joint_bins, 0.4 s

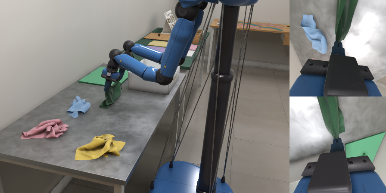R joints -14 9 99 -4 -94 -76, 534 -119 926, 26 -1 -97, 97 -1 26, 2. L joints -14 9 98 -3 -93 -77, 535 114 925, 26 0 -97, -97 1 -26, 2. Torso joints 767. Base. Camera -140 1739 1612, 24 -89 -38, -96 -27 4

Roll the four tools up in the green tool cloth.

125 111 147 127 128 131 0 125 112 146 127 126 131 0 128 128 128 128
